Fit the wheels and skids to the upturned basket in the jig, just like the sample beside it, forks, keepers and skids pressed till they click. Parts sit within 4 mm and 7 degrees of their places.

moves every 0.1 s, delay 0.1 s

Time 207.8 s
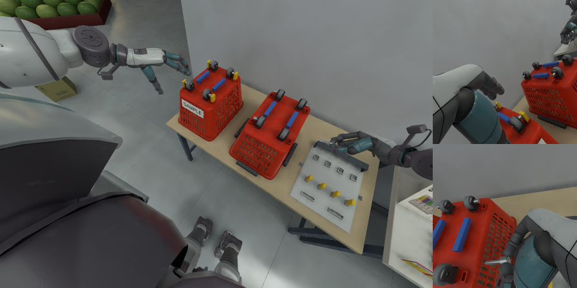C561 R609629318426563523556539573002t523541633i527571635m508556579e660545181 L454600378540591514415542469119t521514652i530370654m506370654e334533286

R461513510504501510500t502506498e502510521
R468514511502501506500t502505498i501495498e501512522
R475514510501501503500t502504499e500513519
R483512509i501496499
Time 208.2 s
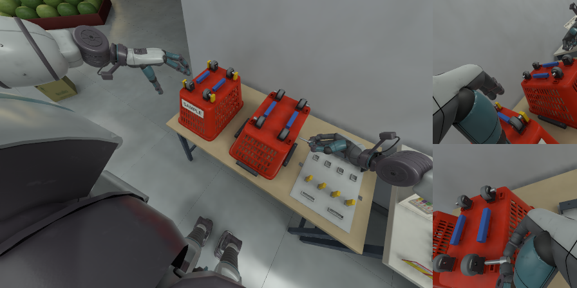C561 R593633322418550528551543574002t524541633i527572635m508556579e660550189 L454600378540591514415542469119t521514652i530370654m506370654e334533286

R489510506t501503499i500497499m500500502
R495506503m500499503
Rm500499503
Rt501503499m500500502
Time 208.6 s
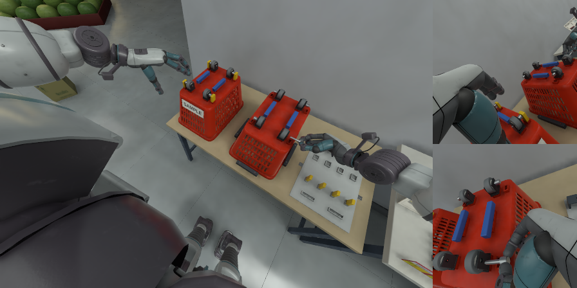C561 R587637325417549528551543574003t524540633i527572636m508555581e660554194 L454600378540591514415542468119t521514652i530370654m506370654e334533287

R500500500
R499500500500501500500
R497500502499504500500
R496501503499507499500
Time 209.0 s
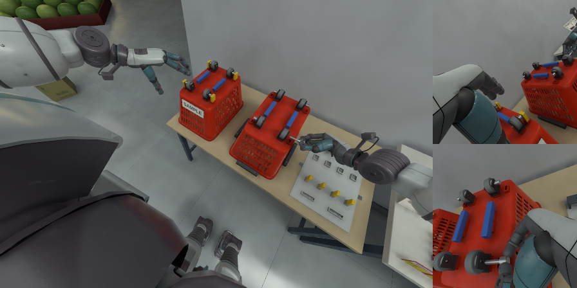C561 R588637326418549529551543574003t525540633i527572636m508555582e660555194 L454600378540591514415542469119t521514652i530370654m506370654e334533287

R496500504m500500501
R496500503500502499500
R496500503
R496501502
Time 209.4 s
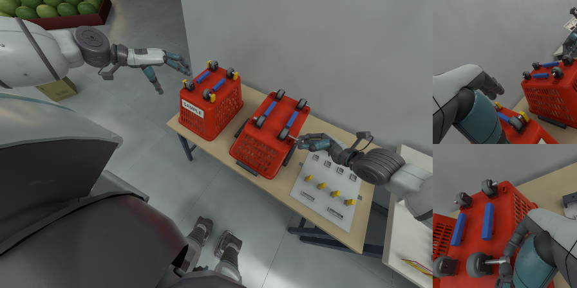C561 R586638327420550533557543570003t525540634i527572636m508555583e660559194 L454600378540591514415542469119t521514652i530370654m506370654e334533287

R497501501
hold
R500500500
hold
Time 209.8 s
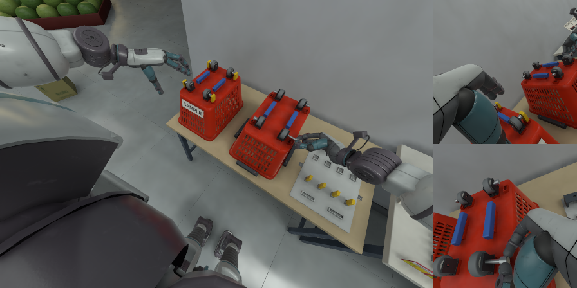C561 R584638328420550533557543570003t525540634i527572636m508555583e660560194 L454600378540591514415542469119t521514652i530370654m506370654e334533287

hold
hold
R498500501
R497500503
R495500505
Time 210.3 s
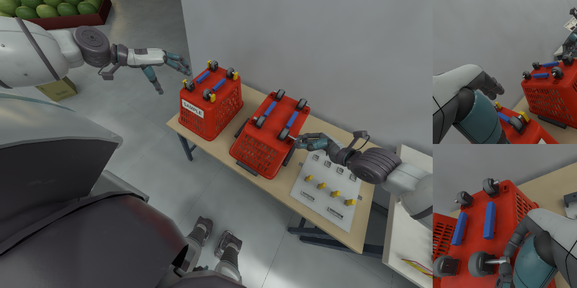C561 R584638328420550533557543570003t525540634i527572636m508555583e660560194 L454600378540591514415542469119t521514652i530370654m506370654e334533287

R493499506
R492499506
R492499507
R493500506
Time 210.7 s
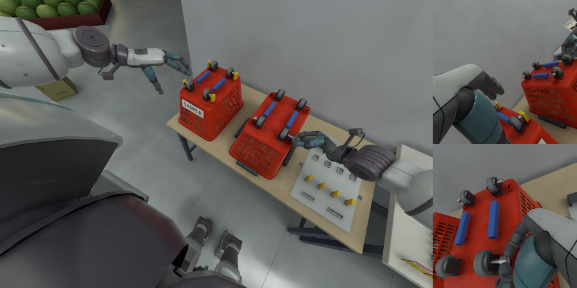C561 R582638330420550533557543570003t525540633i527572636m508555583e659561197 L454600378540591514415542469119t521514652i530370654m506370654e334533287

R494500505
R495500503
R497500502
hold
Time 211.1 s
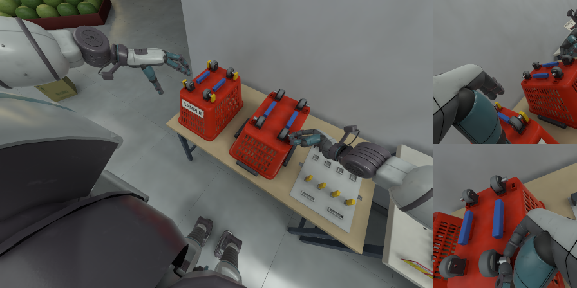C561 R579638332420550533557543570003t525540633i527572636m508555583e659563200 L454600378540591514415542469119t521514652i530370654m506370654e334533287

hold
Rt500502499
Rt500501500i500499500
Rt500499500i500501500
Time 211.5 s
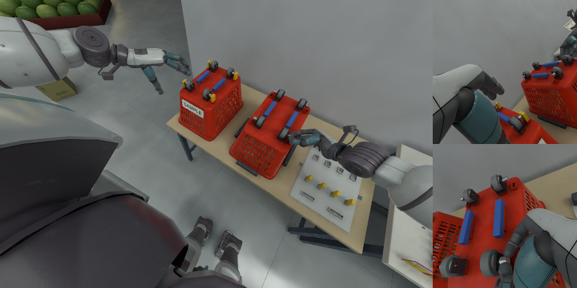C561 R579638332420550533557543570003t525540633i527572636m508555583e659563200 L454600378540591514415542469119t521514652i530370654m506370654e334533287

hold
Rt500499500i500501500
Rt500499500i500501500
Rt500497500i499503500
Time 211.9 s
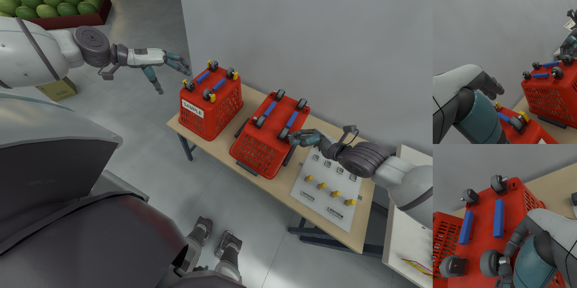C561 R579638332420550533557543570005t524539634i527573636m508555583e659563200 L454600378540591514415542469119t521514652i530370654m506370654e334533287

R501500499t500493500i499508499m500500503
R504498497t500491501i499510499m500499506e502494498
R508495494t500495500m500499506e502490494
R512492492t500500499m500500505
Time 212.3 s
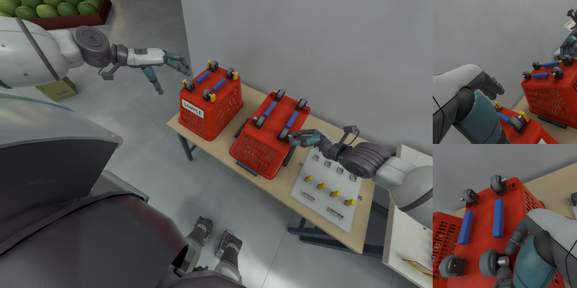C561 R579638332420550533557543570013t524534634i526579635m508555585e659562199 L454600378540591514415542469119t521514652i530370654m506370654e334533286

R514488490t500502499m500500503
R512487490m500500502
R508485493
R505486496m500500501
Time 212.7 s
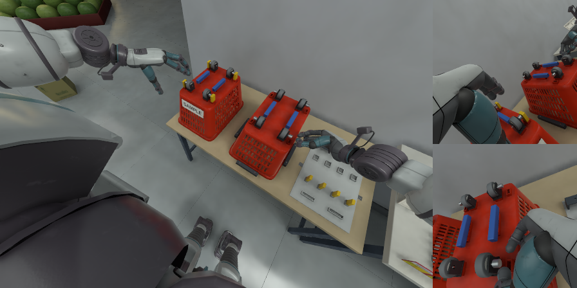C561 R585633328420550534557543570017t524532633i526584635m508554592e660557193 L454600378540591514415542469119t521514652i530370654m506370654e334533286

R503490498
hold
R500498500
hold
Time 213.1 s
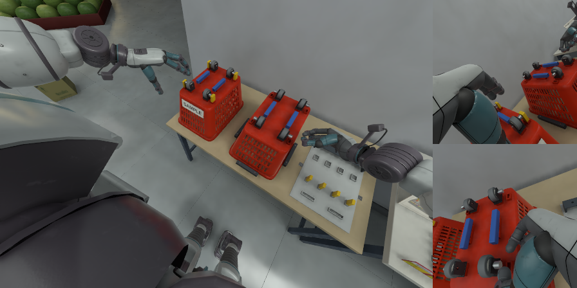C561 R586629327420550534557543570016t524532633i526584635m508554593e660554191 L454600378540591514415542469119t521514652i530370654m506370654e334533286

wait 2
Rt500497505i498505507
Rt500485516i497519517
Rt501468519i496534517
Rt500465513i499533509
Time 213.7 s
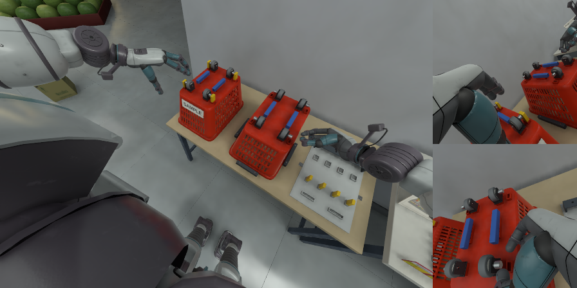C561 R586628327420550534557543570026t524527641i523593645m508554593e660554191 L454600378540591514415542469119t521514652i530370654m506370654e334533286

Rt499473503i500523500
Rt497487499
Rt497493498
hold
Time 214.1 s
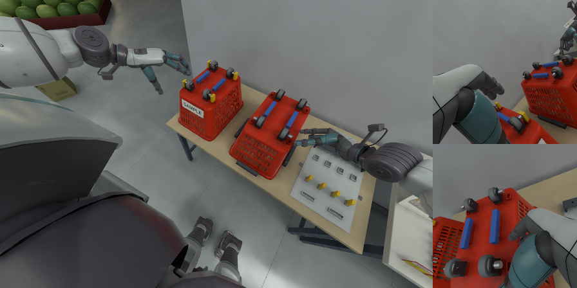C561 R586628327420550533557543570081t523490653i522629653m508554593e660554191 L454600378540591514415542469119t521514652i530370654m506370654e334533286

hold
hold
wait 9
R506500497t500509502i500497501
R512500493499500499500t500512502i500494502
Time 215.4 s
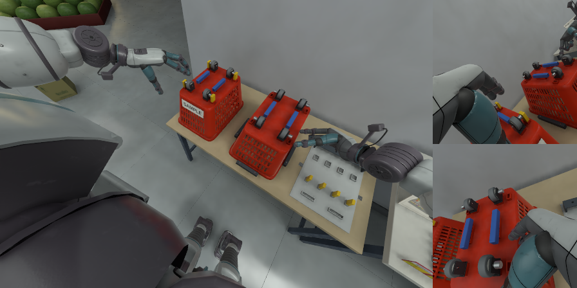C561 R586628327420550533557543570084t521487652i522629653m508554593e660554191 L454600378540591514415542469119t521514652i530370654m506370654e334533286

R519500489499499496500t500514501i500491501
R523499486499498493500t500512500i500490501
R528500483498497490500t500510500i500491500e499485482
R531501481496497487500t500510500i500491500
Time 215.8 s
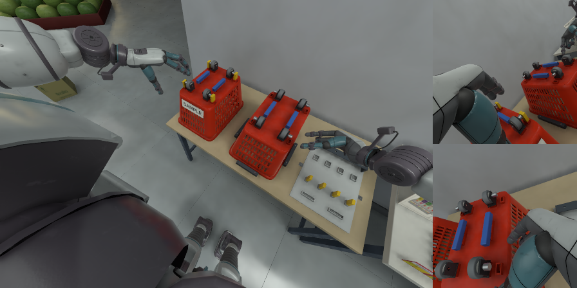C561 R593628322423555532558541570063t521503653i522618655m508554593e660551185 L454600378540591514415542469119t521514652i530370654m506370654e334533286

R533502481496496485500t500510500i500490500
R534506480495495484500t500510500i500490500
R534510480495495483500t500510500i500489500
R533516481495495482500t500509500i500489500
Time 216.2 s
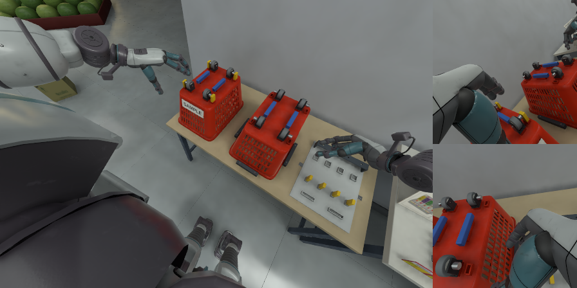C561 R607631314434571525562533572045t521515653i522606655m508554593e659547177 L454600378540591514415542469119t521514652i530370654m506370654e334533286

R529523483495496482500t500508500i500489500
R524530486495496483500t500497500i500499500
R517536490495495483500t500502499i500496499m500500499e502505510
R511540494496495482500t500499500i500497500m500501500e503507518
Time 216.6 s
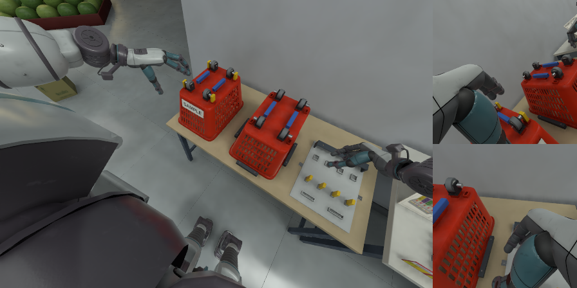C561 R621640306453587515564522574030t521523653i522594655m508554593e658547174 L454600378540591514415542469119t521514652i530370654m506370654e334533286

R506541497496496482500t500504500i500495500
R502542499496496483500t500501500i500499500m500500501
R499543500496496483500t500506499i500495499m500500499
R498541501496496484500t500502500i500498500m500500501
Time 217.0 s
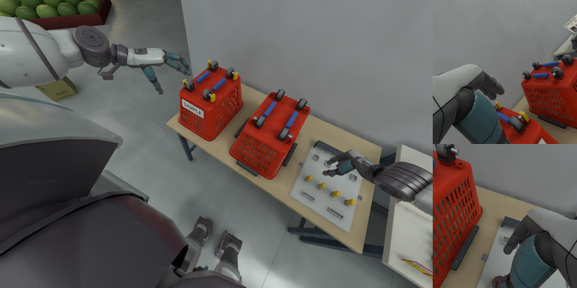C561 R625658304474596507563511577028t521524653i522591655m508555593e660552182 L454600378540591514415542468119t521514652i530370654m506370654e334533286

R498538501497497486500i500498500m500499500e500519530
R498535501497498488500t501504500i501495500m500500498e500517526
R498531501498498492500t500500501i500501500m500501500e498516522
R498526501499499495500t500499500i500502500m500500501e498514515
